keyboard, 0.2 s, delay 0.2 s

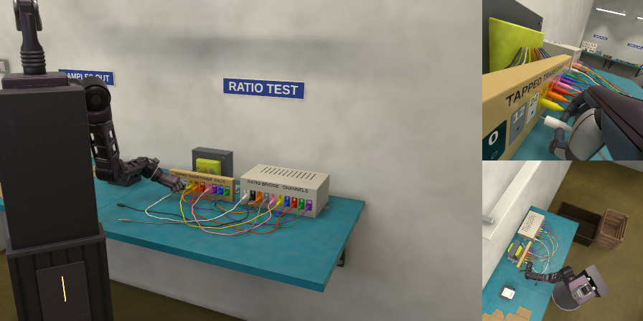R -265 689 1769, 39 86 35, 88 -22 -43, 3, tips 15 27 90, 16 47 91, 6 37 53, -8 36 48, -18 34 44. Base. Camera 724, 0 30 95, 100 0 0

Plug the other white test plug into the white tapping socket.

> d1 w3 x3
